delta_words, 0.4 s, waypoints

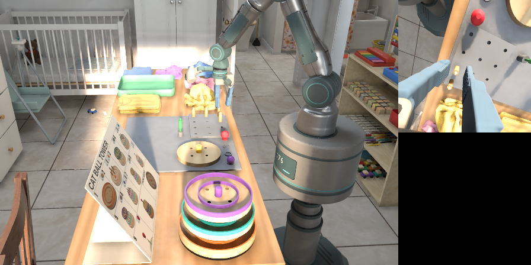R 98 701 1587, 1 100 -1, -98 0 -18, 31. Base. Camera 823, 0 47 88, 100 -1 0

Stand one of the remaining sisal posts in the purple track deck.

R right 1 down 35 away 36 cw 2 B500500500
